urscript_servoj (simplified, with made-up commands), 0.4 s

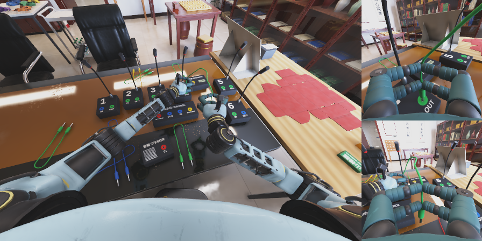R joints 18 36 -53 133 -37 -72 157, 506 -114 210, 99 0 -13, 0 -100 0, 0, tips 19 -6 110, 19 7 110, -19 8 109, -19 -8 109. L joints 44 9 -51 60 -9 -8 134, 720 -18 126, 85 -50 -15, -51 -86 -6, 0, tips 19 5 109, 19 -7 109, -19 -7 109, -19 7 109. Torso joints 653. Base. Head 2 56. Camera 125 2 581, 56 2 -83, 3 -100 0
right: servoj([0.3101, 0.6317, -0.9298, 2.3204, -0.6484, -1.2614, 2.7398])
right: rq_move(255)
right: set_thumb([0.019, -0.006, 0.110])
right: set_index([0.019, 0.007, 0.110])
right: set_middle([-0.019, 0.008, 0.109])
right: set_ring([-0.019, -0.008, 0.109])
left: servoj([0.7742, 0.1540, -0.8927, 1.0431, -0.1617, -0.1380, 2.3462])
left: rq_move(255)
left: set_thumb([0.019, 0.005, 0.109])
left: set_index([0.019, -0.007, 0.109])
left: set_middle([-0.019, -0.007, 0.109])
left: set_ring([-0.019, 0.007, 0.109])
set_torso([0.653])
set_base([0.000, 0.000, 0.0000])
set_head([0.0349, 0.9713])

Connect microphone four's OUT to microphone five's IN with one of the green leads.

right: set_thumb([0.019, -0.003, 0.107])
right: set_index([0.019, 0.002, 0.107])
right: set_middle([-0.019, 0.005, 0.107])
right: set_ring([-0.019, -0.004, 0.107])
left: servoj([0.7541, 0.1095, -0.8475, 0.9661, -0.2002, -0.0812, 2.3250])
left: set_thumb([0.019, 0.000, 0.105])
left: set_index([0.019, -0.001, 0.105])
left: set_middle([-0.019, -0.001, 0.105])
left: set_ring([-0.019, 0.001, 0.105])
set_base([0.000, 0.000, -0.0001])
